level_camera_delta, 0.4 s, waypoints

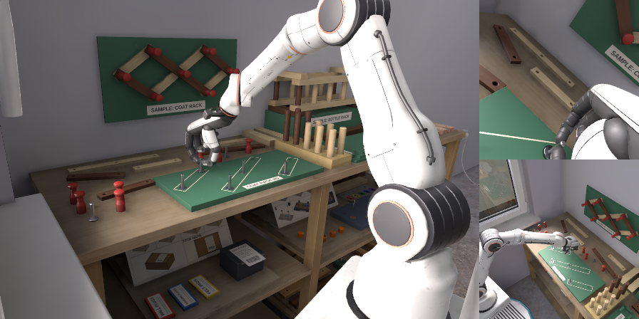R -108 405 1074, -2 100 2, -74 -3 67, 0, tips 24 52 154, 26 78 157, 9 64 91, -14 59 82, -31 59 74. Base. Camera 444, 1 34 94, 100 -3 0

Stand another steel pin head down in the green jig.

R500505500500500500500t500504499i501497498m500500500r500500500l500500500
